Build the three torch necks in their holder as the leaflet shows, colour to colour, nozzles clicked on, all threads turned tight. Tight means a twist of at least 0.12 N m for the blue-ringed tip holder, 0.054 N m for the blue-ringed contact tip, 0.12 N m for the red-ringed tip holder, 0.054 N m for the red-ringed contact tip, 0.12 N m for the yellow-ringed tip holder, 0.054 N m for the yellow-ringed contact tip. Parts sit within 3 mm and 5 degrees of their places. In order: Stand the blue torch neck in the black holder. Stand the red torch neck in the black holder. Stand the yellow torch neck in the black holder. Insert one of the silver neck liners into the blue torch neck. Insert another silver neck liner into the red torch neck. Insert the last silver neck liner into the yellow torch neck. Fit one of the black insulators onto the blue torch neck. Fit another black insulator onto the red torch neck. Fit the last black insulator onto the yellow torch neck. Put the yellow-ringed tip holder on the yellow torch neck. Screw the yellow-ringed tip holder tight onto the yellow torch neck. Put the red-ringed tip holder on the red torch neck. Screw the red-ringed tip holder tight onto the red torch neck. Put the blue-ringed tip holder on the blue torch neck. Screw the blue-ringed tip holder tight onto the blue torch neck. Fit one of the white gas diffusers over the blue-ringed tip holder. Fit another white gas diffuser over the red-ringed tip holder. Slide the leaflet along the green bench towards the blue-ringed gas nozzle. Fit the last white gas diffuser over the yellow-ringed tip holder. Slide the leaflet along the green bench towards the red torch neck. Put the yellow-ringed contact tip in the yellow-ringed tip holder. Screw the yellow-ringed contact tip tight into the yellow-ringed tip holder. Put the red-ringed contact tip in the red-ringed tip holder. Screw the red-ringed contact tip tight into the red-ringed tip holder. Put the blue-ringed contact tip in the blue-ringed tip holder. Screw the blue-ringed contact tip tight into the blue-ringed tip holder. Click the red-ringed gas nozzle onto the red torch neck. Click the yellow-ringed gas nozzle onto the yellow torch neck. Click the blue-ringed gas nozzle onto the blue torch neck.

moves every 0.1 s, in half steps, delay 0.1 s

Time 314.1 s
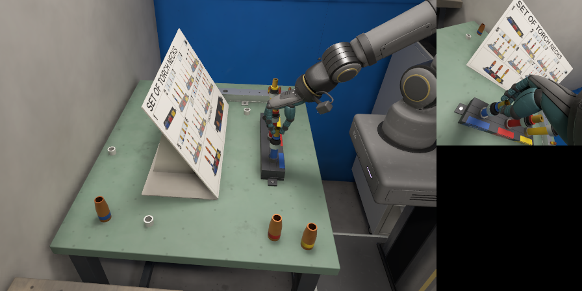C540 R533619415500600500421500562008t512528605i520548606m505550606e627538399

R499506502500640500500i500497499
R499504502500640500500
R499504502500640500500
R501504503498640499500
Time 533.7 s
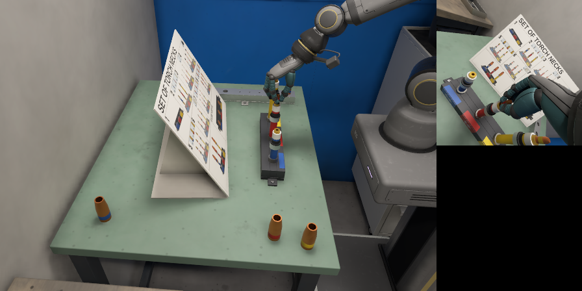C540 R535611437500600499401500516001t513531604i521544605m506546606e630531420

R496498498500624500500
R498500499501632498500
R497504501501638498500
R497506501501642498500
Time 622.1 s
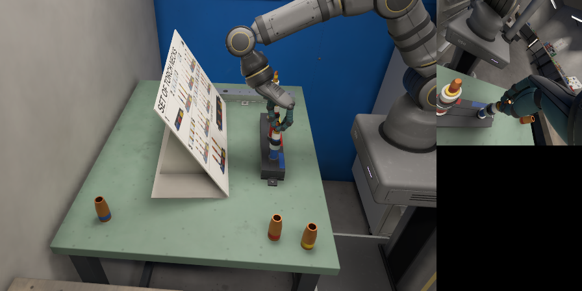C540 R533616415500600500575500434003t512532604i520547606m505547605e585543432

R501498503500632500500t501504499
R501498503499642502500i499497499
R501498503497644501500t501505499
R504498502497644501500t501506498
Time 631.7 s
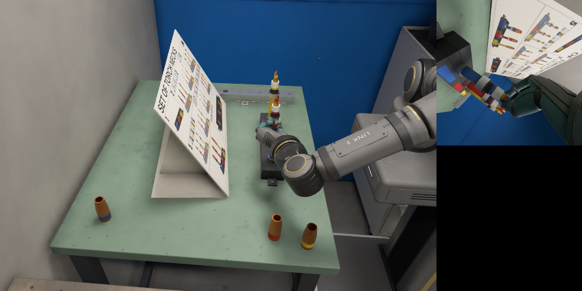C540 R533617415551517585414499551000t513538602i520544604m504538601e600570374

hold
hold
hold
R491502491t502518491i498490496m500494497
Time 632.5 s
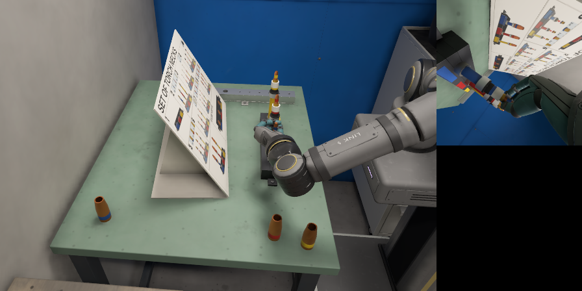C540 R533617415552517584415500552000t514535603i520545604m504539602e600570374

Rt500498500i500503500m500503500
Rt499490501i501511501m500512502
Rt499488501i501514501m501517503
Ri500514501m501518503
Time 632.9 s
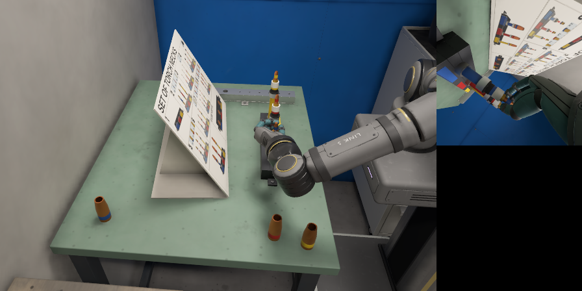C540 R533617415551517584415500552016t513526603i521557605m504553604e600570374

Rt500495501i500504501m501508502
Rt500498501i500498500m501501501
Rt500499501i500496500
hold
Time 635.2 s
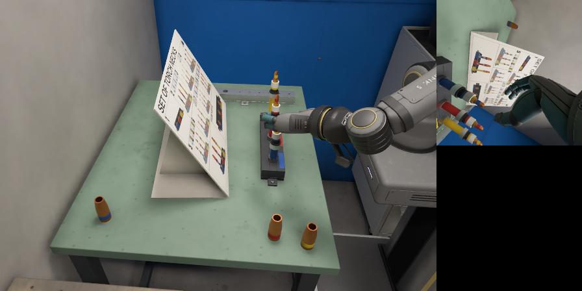C540 R531603402479548585403500476040t512513605i520566605m506566605e628540393

R502496458463428484500e522440635
R502500455463430480500e528464604
R500500450461428472500e527480581
R497496446460434469500
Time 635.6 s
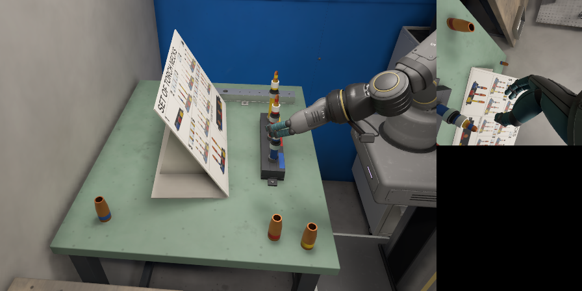C540 R531603394458566563418502443040t512513605i520566605m506566605e633532413

R494494449463444468500
R489496453466454470500
R487502452468460467500
R484516441467468457500
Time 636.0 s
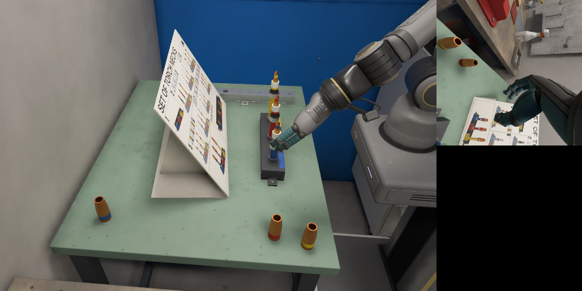C540 R531604385457584534438501421040t513513605i520566605m506566605e628530424

R481528426462472448500
R480548416461482442500
R482566413458496443500
R486582426467506452500
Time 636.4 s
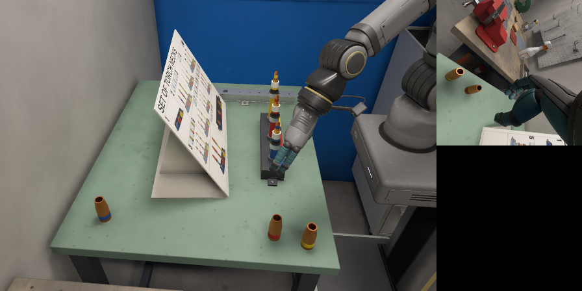C540 R528613369487599509447501415040t513513605i520566605m506566605e610532424

R489592444474512463500
R494588465485510478500
R497580480
R500562491495504497500
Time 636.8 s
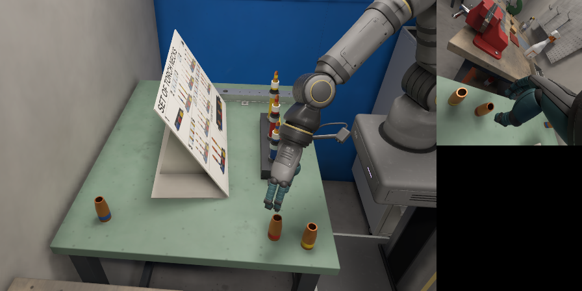C540 R528627363500600501443501418040t513513605i520566605m506566605e597537421

R499546497
R500528500
hold
hold
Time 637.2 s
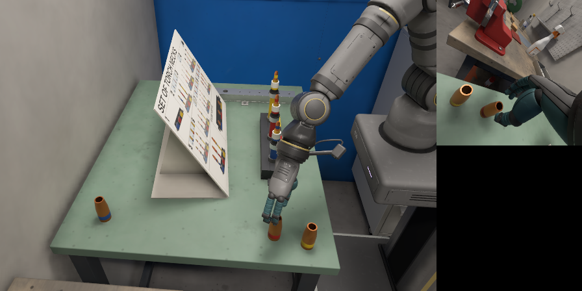C540 R528632362500600500442500418040t513513605i520566605m506566605e593539421

R499500502
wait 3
R499518502
R499538502501500498500
R499556502
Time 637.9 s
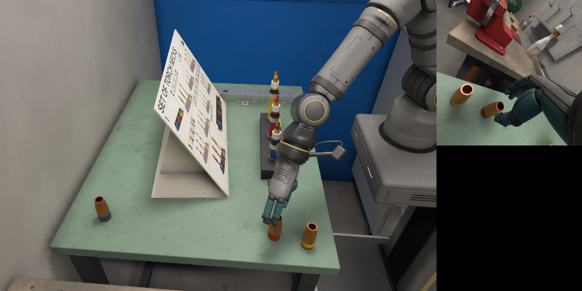C540 R527634362500600500442500418040t513513605i520566605m506566605e591540421

R499558502
R499548502
R499534502
R499520502
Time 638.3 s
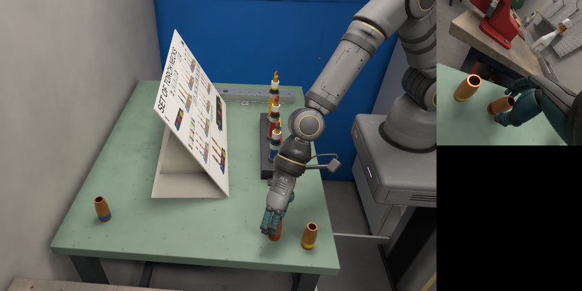C540 R527643363500600500442501418040t513513605i520566605m506566605e585543422

hold
hold
hold
R501500503
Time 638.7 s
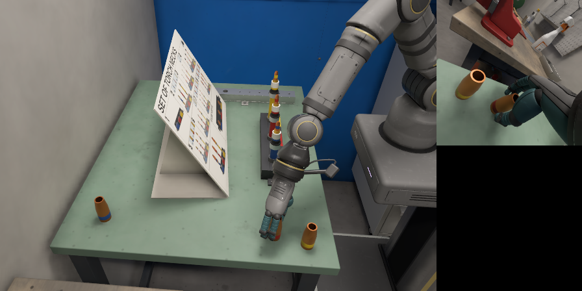C540 R527645363500600500442501418040t513513605i520566605m506566605e584544422

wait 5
R500498500
hold
hold
hold
Rt500504500i500497500m500497500
Rt500506500i500495500m500495500
Rt500506500i500495500m500495500
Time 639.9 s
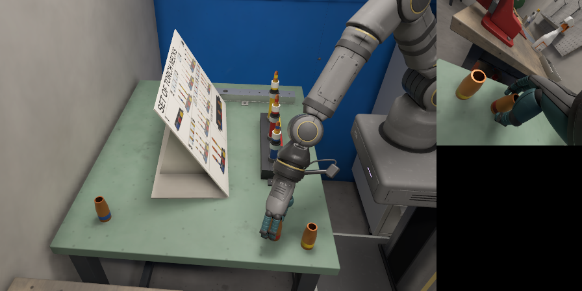C540 R527645362500600500442501418033t513517605i520563605m506562605e585544422

Rt500505500i500495500m500495500
Rt500505500i500495500m500495500
Rt500504500i500495500m500495500
Rt500505500i500495500m500494500
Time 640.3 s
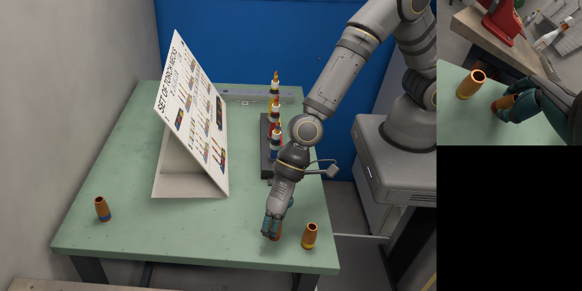C540 R527645362500600500442501418024t513521605i520558605m506558606e585544422

Rt500499500m500499500
Rt500507498i499497499m500497498
Rt501513496i499495498m499494497
R501496503t502519495i499494498m499492497
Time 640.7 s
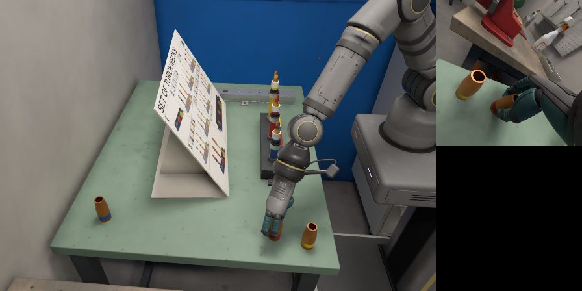C540 R527645362500600500442501418022t513522605i520556605m506557605e584544422

R501476503t502517495i499493498
R502452508
R509422525500508500500t501516495i499492498m500491497
R519400549500516500500
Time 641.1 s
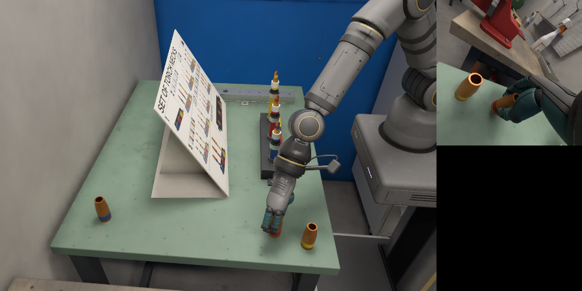C540 R528637364500600500441501419021t513523604i520556605m505557605e589541422

R530390578500532500500
R538392602500542500500
R541400620498552499500
R542408632498558499500
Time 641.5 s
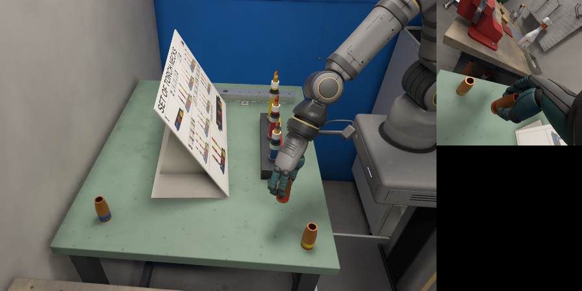C540 R533621378500600500426500432021t513523604i521556605m505557605e610531425

R537418641500562500500
R533424645501564498500
R523430649501564498500
R516436650501562498500
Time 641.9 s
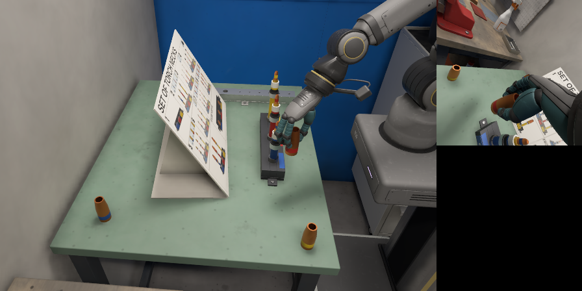C540 R539608401500600499407499462021t513523604i521556605m505557605e633530428

R506444644501558498500
R497450635503554499500
R487458620503546499500
R481466606503540499500
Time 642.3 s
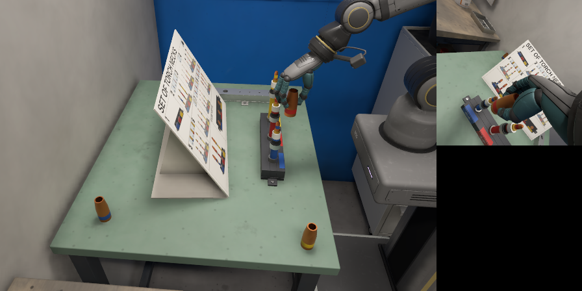C540 R540599423500600499400500492021t513523604i521556605m505557605e641532425

R476476590501530498500
R476484573500524500500
R479496550
R486504531502508501500
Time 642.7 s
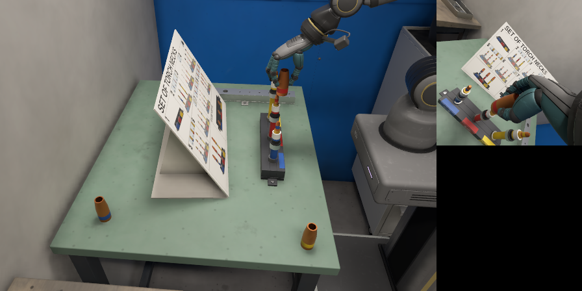C540 R536596436500600499400500507021t513523604i521556605m505557605e638531425

R491506516
hold
hold
hold
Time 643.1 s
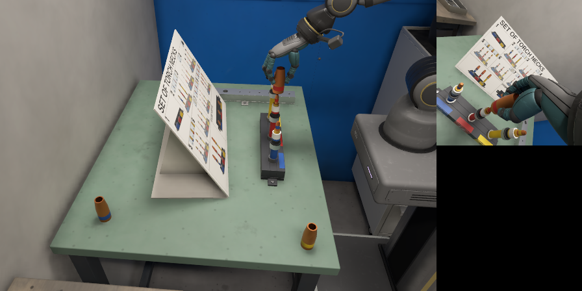C540 R535597438500600500400500509021t513523604i521556605m505557605e636531425

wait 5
R493514501499500490500
R488526500498500483500
R483538502497500471500
R482540504497500469500
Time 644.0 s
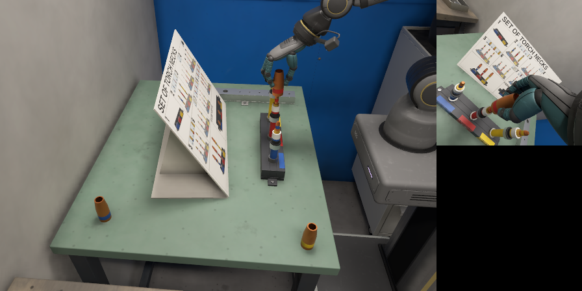C540 R534600437508600499401508509021t513523604i521556605m505557605e631530426

R485538503497500471500
R489532503
R493524501500500491500
R497518501
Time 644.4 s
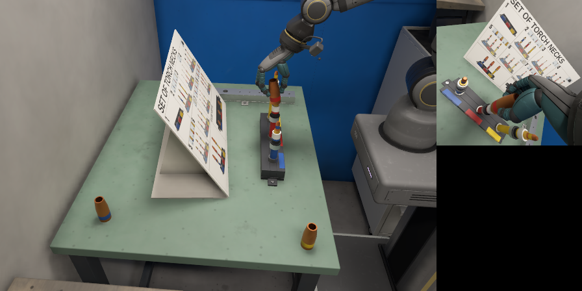C540 R533606438520598498402520508021t513523604i521556605m505557605e622530429

R500512500
R504506500
R507502499501500503500
R509502500501500507500
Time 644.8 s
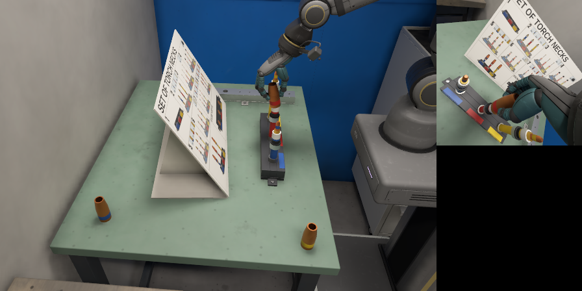C540 R533608438520598499402520509021t513523604i521556605m505557605e622530429

R511502501501500514500
R511504501501500523500
R511508501501500528500
R509512500501500528500
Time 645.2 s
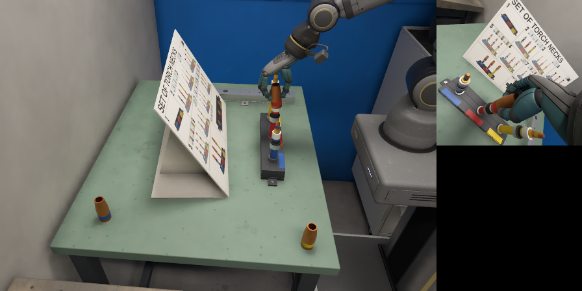C540 R535609437508600499401508509021t513523604i521556605m505557605e628530427

R506518501502500522500
R502522501
R497524501
R497520501
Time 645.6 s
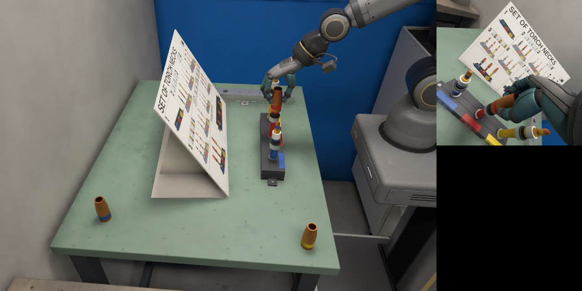C540 R535612437500600500400500509021t513523604i521556605m505557605e630530427

R497514501
hold
hold
R499504502
hold
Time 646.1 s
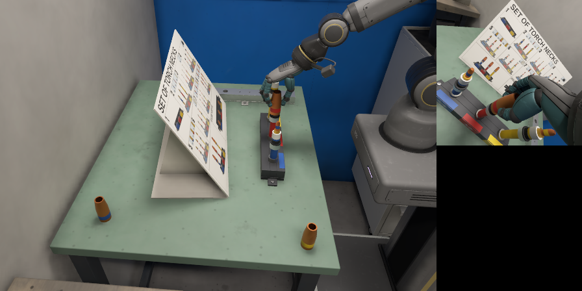C540 R535613437500600500400500509021t513523604i521556605m505557605e629530427

hold
Rt502519494i498489497m500489496
R499504502t503531486i497483494m499483493
R499508502t505539479i496479491m499479489
R499512502m499480490
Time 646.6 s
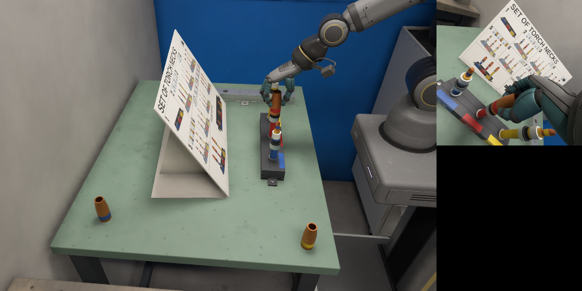C540 R535614437500600500400500509019t512524604i519555605m504556605e629530427

R499518502t505539479i498478491m500479490
R499520502
R499522502t505539478
R499524502
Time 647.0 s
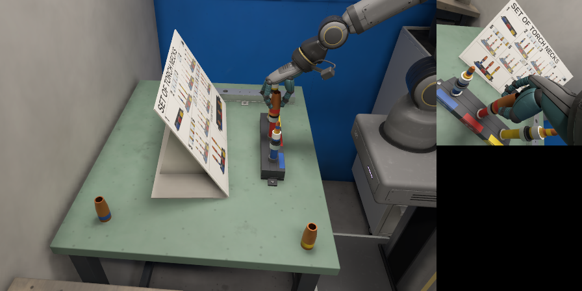C540 R535615437500600500400500509014t513526604i525552604m499553604e628530427

R497522501t505537479m505480489
R499520502
Ri491480491
Rt504537479i490482493m501480490
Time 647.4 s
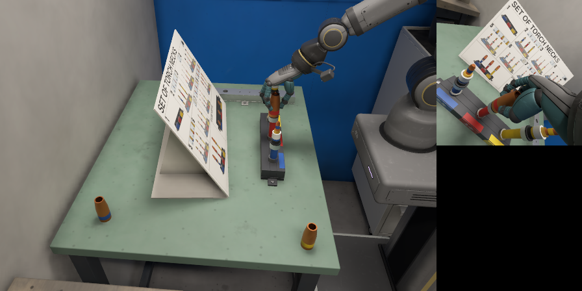C540 R535616438499600501400499509015t515526603i528553605m504555605e628530427

R499514497
R500508496
R500506496i494477491
R499504497
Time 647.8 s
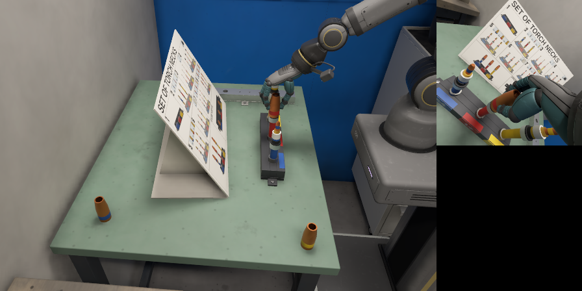C540 R535616438500600501400499509019t517526603i523558606m507556605e628530427

R498504499498500499500
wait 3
Rt500521492i496488496m498489495
Rt501500500i500499500m500499500
Rt500499500i500501500m500501500
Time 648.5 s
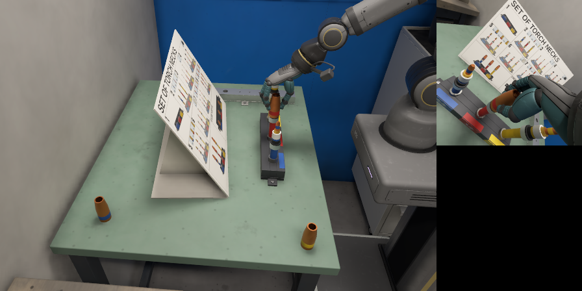C540 R535616438500600500400500509019t517525604i523558606m507556605e628530427

Rt500499500i500501500m501502500
Rt500499500i500502500m501503500
Rt500498500i500503500m501503500
R500502500t498491500i499507499m500509500
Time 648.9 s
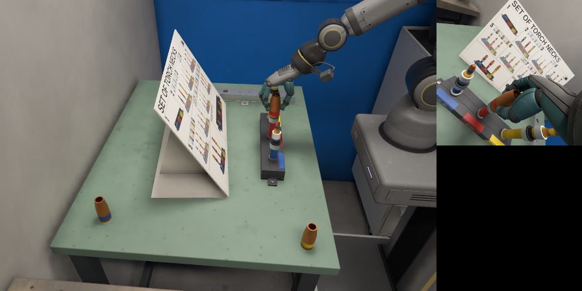C540 R535616438500600500400500509024t518523604i524560606m507559605e628530427

Rt496489500i498506499m499511500
Rt496492501i497504500m498507500
Ri498501500m498501500
R499486502i498499500m499498500
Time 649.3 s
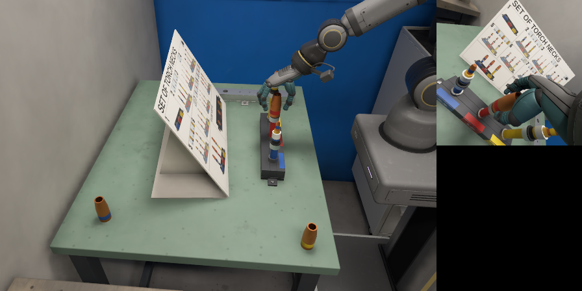C540 R535617437500600500400500509042t514513605i521567606m506568605e628530427

R499464502
R500440488500496500500
R503426465500488500500m500499500
R507436429500472500500
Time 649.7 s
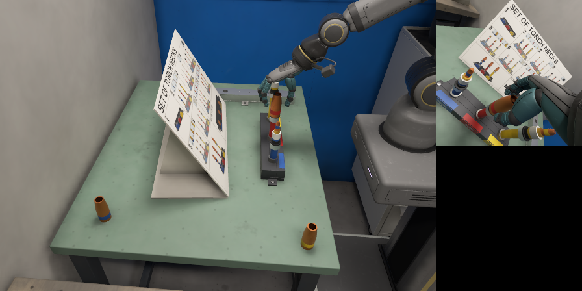C540 R535610437500600500400500508041t513512605i520566605m506566605e632530426

R513464389500454500500
R517496359501438498500
R520518342501430498500
R520528338498426499500
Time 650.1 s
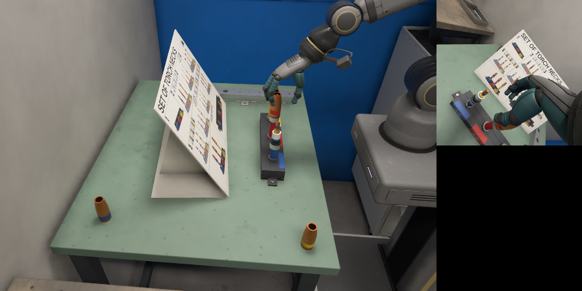C540 R538605415500600501403500477041t513512605i520566605m506566605e636531427

R520534338498424499500
R519540340498424499500
R518544341498426499500
R518550346498428499500
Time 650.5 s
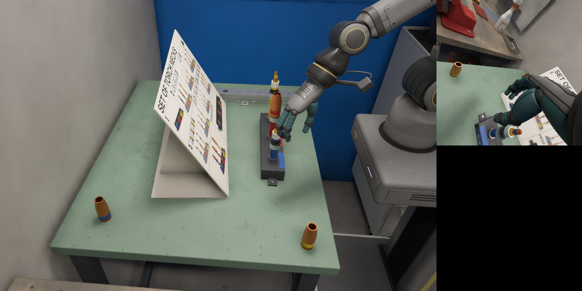C540 R541611389500600501421501439041t513512605i520566605m506566605e626530429

R518554355497434501500
R517558373497442501500
R515558390497450501500
R511558413498462499500
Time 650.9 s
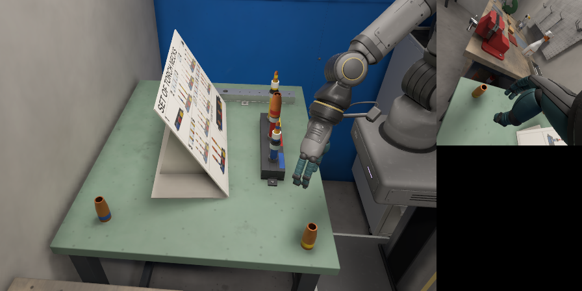C540 R544620366500600501447500415041t513512605i520566605m506566605e612531423

R508558436498474499500
R504554459500486500500
R503544479
R500530491499496502500
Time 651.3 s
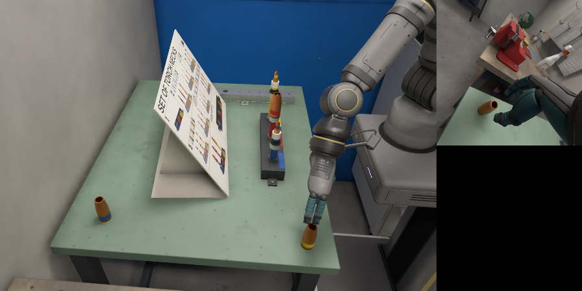C540 R545628358500600501457501410041t513512605i520566605m506566605e603534419

hold
R499508502
R499502502
hold
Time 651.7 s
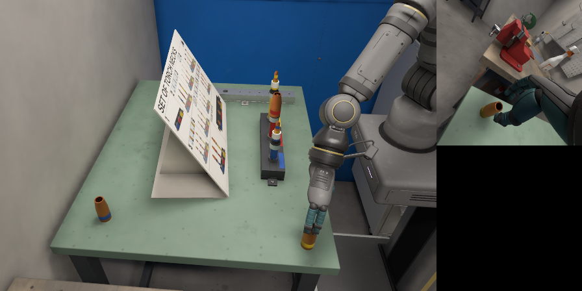C540 R545631357500600500458500409041t513512605i520566605m506566605e601535419

hold
R499520502500502500500
R501542503
R501560503
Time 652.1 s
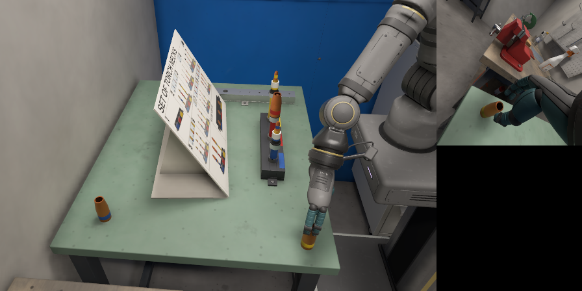C540 R545634357500600500457500410041t513512605i520566605m506566605e600536419

R501560503
R499550502
R499536502498500499500
R499522502
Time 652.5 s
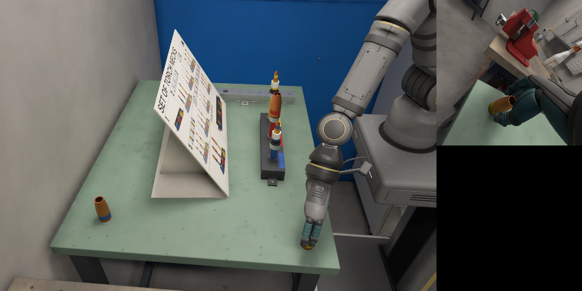C540 R545644357500600500457500410041t513512605i520566605m506566605e592539419

hold
R499504502
hold
hold
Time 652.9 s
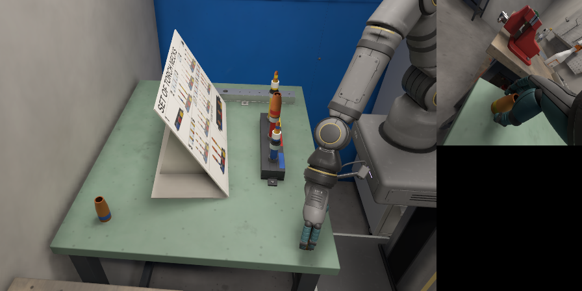C540 R545645357500600500457500410041t513512605i520566605m506566605e590540420

hold
Rt499503500i500497500m500497500
Rt499505500i500495500m500495500
Rt500506500i500495500m500495500
Rt500506500i500495500m500495500
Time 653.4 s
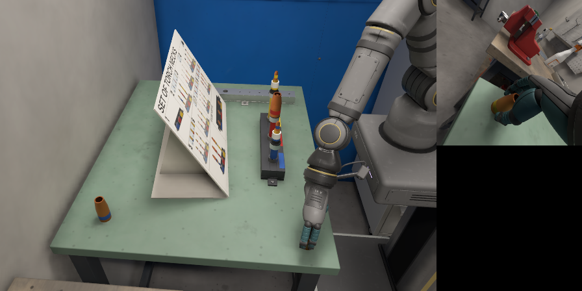C540 R545645357500600500457500410032t513516605i520561605m506561605e590540420

Rt500506500i500495500m500495500
Rt500506500i500495500m500495500
Rt500506500i500494500m500495500
Rt500502499i500499499m500499499
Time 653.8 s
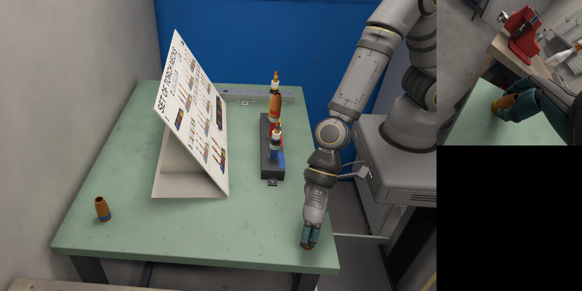C540 R545645357500600500457500410023t513521605i520557605m506557605e590540420

Rt500508498i499497499m500497499
Rt501515495i499494498m499494497
R499496502t502518495i499492498m499492497
R501476503t502516495
R500452509500502500500t501516495i499491498m500491497
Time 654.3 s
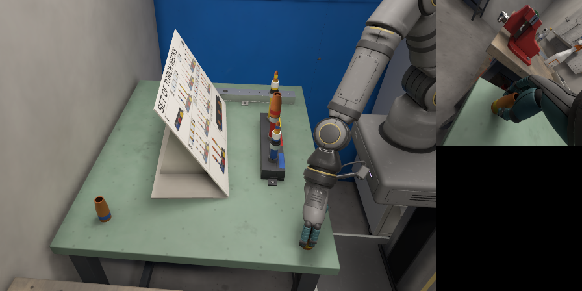C540 R545643357500600500457500410020t513524604i520557605m505556605e591540420

R498424529500512500500
R495404554500524500500
R495398584500542500500
R497400610500556500500
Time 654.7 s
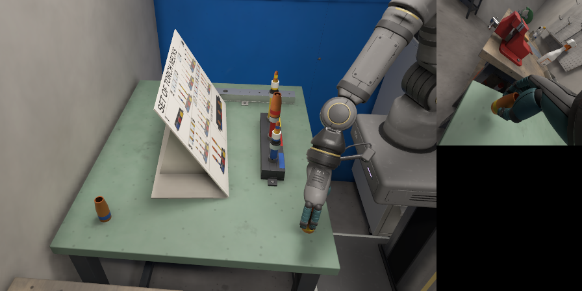C540 R544628366500600500444500417020t513523604i521556605m505556605e605533422

R501410628500566500500
R502418638500570500500
R504428643501570498500
R504432648501570498500
